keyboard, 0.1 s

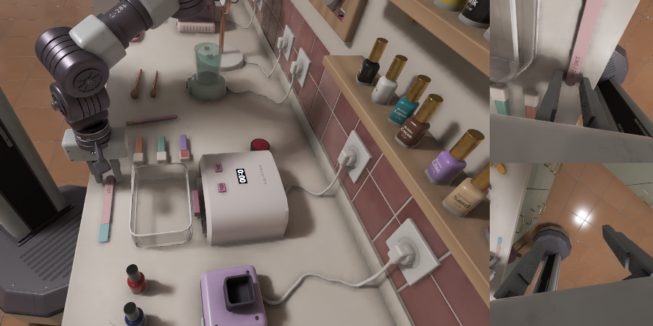R -404 293 -61, 0 100 0, -56 0 -83, 104. L -247 561 434, 0 100 0, -98 0 -20, 29. Camera 570, 8 73 67, 99 -11 0

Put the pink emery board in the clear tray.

L> f3
